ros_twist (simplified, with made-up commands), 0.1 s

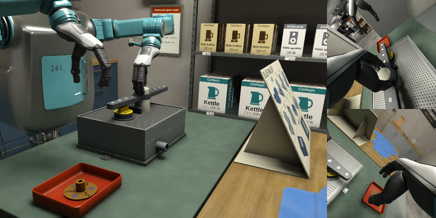R 455 -211 234, 0 0 -100, 100 1 0, 70, tips 15 4 124, 24 90 125, 6 89 125. L 454 31 173, 1 0 -100, -30 95 0, 37, tips 18 -20 124, 25 -71 125, 6 -71 125. Base. Camera 932 -725 348, -45 85 -26, 88 47 3

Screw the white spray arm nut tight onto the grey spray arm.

right_twist: {linear: {x: 0.000, y: 0.000, z: 0.000}, angular: {x: 0.00, y: 0.00, z: 0.00}}
right_gripper: {position: 0.071}
right_thumb: {thumb_x: 0.000, thumb_y: 0.000, thumb_z: 0.000}
right_index: {index_x: 0.000, index_y: 0.000, index_z: 0.000}
right_middle: {middle_x: 0.000, middle_y: 0.000, middle_z: 0.000}
left_twist: {linear: {x: -0.001, y: -0.001, z: 0.004}, angular: {x: -0.01, y: 0.06, z: 0.02}}
left_gripper: {position: 0.024}
left_thumb: {thumb_x: 0.025, thumb_y: 0.082, thumb_z: 0.015}
left_index: {index_x: 0.005, index_y: -0.046, index_z: 0.006}
left_middle: {middle_x: 0.000, middle_y: -0.045, middle_z: 0.010}
cmd_vel: {linear: {x: 0.000, y: 0.000}, angular: {z: 0.00}}
